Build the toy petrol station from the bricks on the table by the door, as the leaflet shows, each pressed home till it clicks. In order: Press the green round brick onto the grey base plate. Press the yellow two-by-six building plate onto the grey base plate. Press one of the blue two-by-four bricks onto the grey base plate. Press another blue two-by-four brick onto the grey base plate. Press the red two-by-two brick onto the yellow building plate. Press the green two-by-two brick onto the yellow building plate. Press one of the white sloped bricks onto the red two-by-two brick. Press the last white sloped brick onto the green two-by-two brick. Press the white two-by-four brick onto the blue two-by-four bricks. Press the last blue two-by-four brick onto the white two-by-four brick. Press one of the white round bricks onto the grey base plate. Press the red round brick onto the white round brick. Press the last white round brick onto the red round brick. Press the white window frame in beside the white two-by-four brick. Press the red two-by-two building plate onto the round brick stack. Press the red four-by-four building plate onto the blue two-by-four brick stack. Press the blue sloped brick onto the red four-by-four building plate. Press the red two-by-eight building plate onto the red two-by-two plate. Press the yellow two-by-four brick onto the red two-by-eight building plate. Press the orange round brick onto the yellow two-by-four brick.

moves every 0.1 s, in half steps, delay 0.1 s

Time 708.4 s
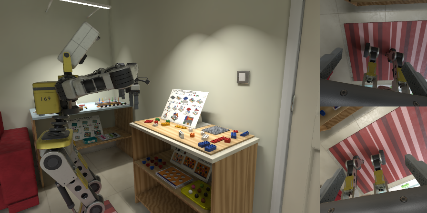C512 R463555515500600500538500407110e464511444 L429552589500600500538500407110e379511639

hold
R500494500 L500494500
R500480500e500482500 L500480500e500482500
R500464500e500464500 L500464500e500464500
R500452500e500454500 L500452500e500454500
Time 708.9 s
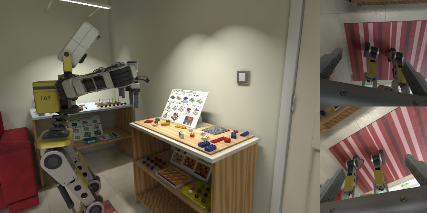C512 R463551515500600500538500407110e464507444 L430547589500600500538500407110e379507639

R500448500e500452500 L500448500e500454500
R500450500e500454500 L500450500e500454500
R500460500e500456500 L500460500e500456500
R500474500e500464498 L500474500e498464502
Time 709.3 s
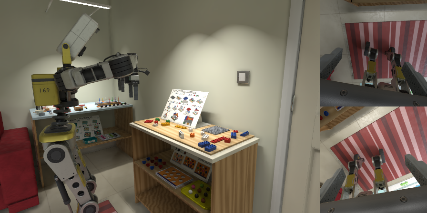C512 R463541515500600500538500407110e464497444 L429537589500600500538500407110e379497639

hold
hold
hold
hold
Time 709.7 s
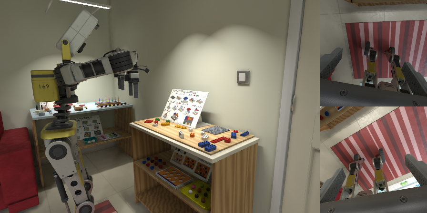C512 R463540515500600500538500407110e464495444 L430536589500600500538500407110e379495639

hold
R504496485
R510492467
R515488442
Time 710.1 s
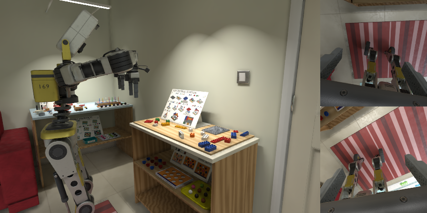C512 R464539512500600500538500407110e463495441 L430536590500600500538500407110e379495639

R519484425
R522484417
R522484417
R522484417
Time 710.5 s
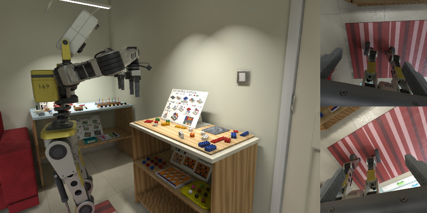C512 R468536495500600500538500407110e455497426 L430536589500600500538500407110e379495639

R522482417
R522484415
R522484419
R518488435
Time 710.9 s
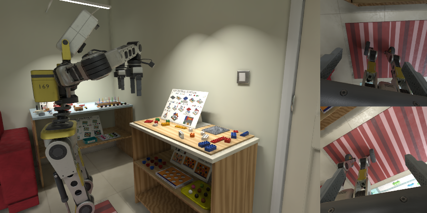C512 R473532477500600501538501407110e446500414 L429536589500600500538500407110e379495639

R513492456
R505496477
hold
hold
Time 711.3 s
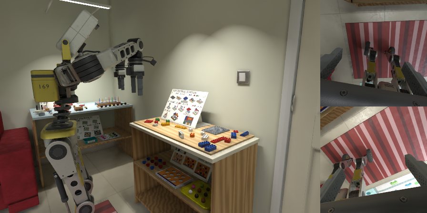C512 R474531471500600500538500407110e443501411 L429536589500600500538500407110e379495639

hold
L519500506502500496500
L542500513503500492500
L569500522507502487500
L588500530508502483500
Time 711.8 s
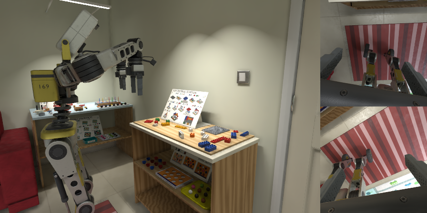C512 R474531471500600500538500407110e443501411 L435536591504600501538500407110e382495638

L603502534510502479500
L609502537509502477500e532498484
L613504537509504475500
L615504539509504475500
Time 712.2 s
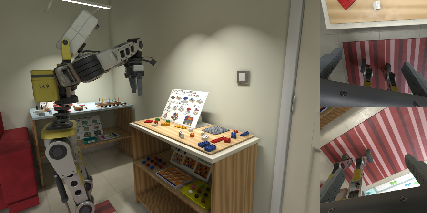C512 R474531471500600500538500407110e443501411 L457536598519598507536500407110e389495634

L613508537509502475500
L613510537509502475500
L613514537509502475500e539510473
L613518537511502475500
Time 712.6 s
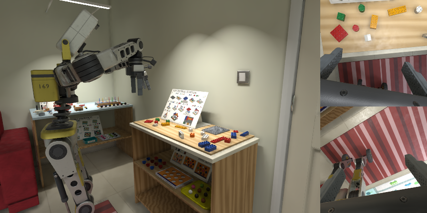C512 R474531471500600500538500407110e443501411 L481538606535593513534500406110e398498628

L611524537511502473500
L605534534509502473500
L592546529507502475500
L575554523508502479500
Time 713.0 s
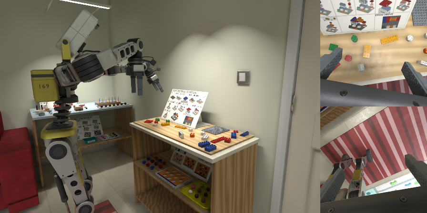C512 R474531471500600500538500407110e443501411 L504544613551584518533500406110e407504621

L548552514506502483500
L523542507504502485500e502522500
L506524503
R500498500 L502508502
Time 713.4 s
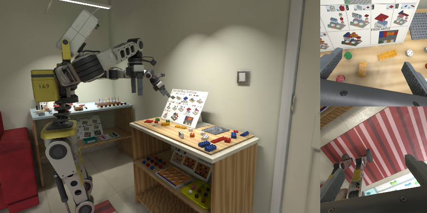C512 R474531471500600500538500407110e443501411 L513554616560577520532500405110e409509619

hold
hold
L479500507500496502460
L454500516498492504460
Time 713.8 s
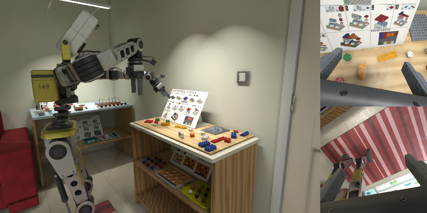C512 R474531471500600500538500407110e443501411 L513555616561577520532500405105e408509620

L426500525497488506460
L407502531495486509476
L390504537495482511500e424488557
L382504538495480513500e422486552
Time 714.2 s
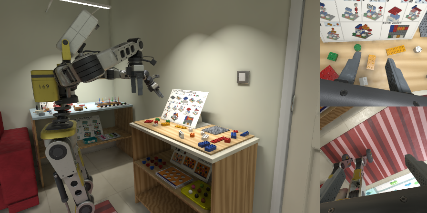C512 R474531471500600500538500407110e443501411 L496555622555580524541499409046e395508632

L378504539493480513500e419488546
L378506539492478513500
L376506541492478513500
L376508539492480513500
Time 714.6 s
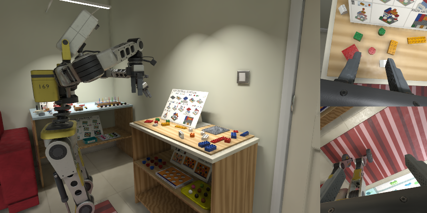C512 R474531471500600500538500407110e443501411 L470556630544585528554499416046e376506641

L378508539492480513500
L378510537491480511500
L378512539491478511500
L378512539491478511500
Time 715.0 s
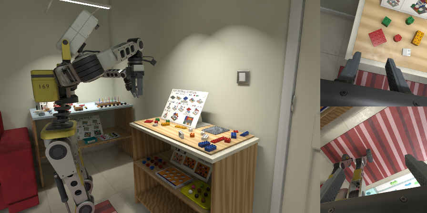C512 R474531471500600500538500407110e443501411 L444558639533590528566499425046e354507645

L378512537491480511500
L378514537489480511500
L380516537489478509500
L380518537489478509500
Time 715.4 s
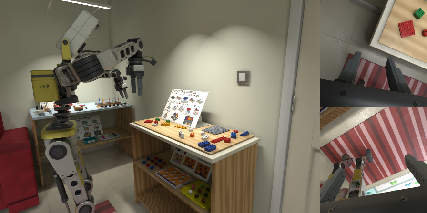C512 R474531471500600500538500407110e443501411 L418560647522594526577500436046e332508642

L380522537489480509500
Re500498500 L381522536489480507500e408506455
L381526534489480507500e415510450
L383528534489480507500
